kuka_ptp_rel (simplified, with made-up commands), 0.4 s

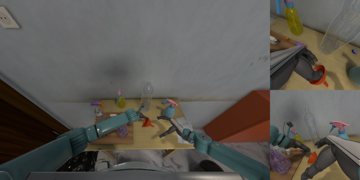R joints -3 54 -43 105 -31 3 136, 342 -163 157, 6 85 -53, 100 -7 0, 96, tips 15 -12 123, 24 106 124, 6 106 126. L joints 35 7 -70 72 17 -55 129, 445 -69 88, 6 -73 -68, -63 -55 54, 37, tips 15 -21 124, 21 -73 125, 4 -72 126. Torso joints 484. Base. Head 0 46. Camera 104 0 743, 70 0 -72, 0 -100 0

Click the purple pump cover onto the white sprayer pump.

L: PTP_REL {A1 8.92, A2 0.73, A3 -8.78, A4 -5.53, A5 4.35, A6 -1.28, A7 -19.65}
L: GRIP(37.1)
